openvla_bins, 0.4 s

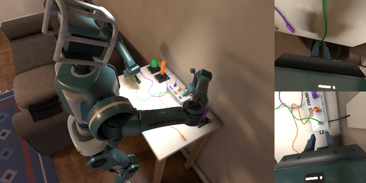R 325 10 1145, -11 43 89, 87 -39 30, 34. L -64 -135 1387, -23 2 97, -91 34 -22, 10. Base. Camera 995, -2 -66 -75

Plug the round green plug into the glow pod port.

118 153 84 80 150 110 78 140 110 108 93 142 86 0 128 128 128
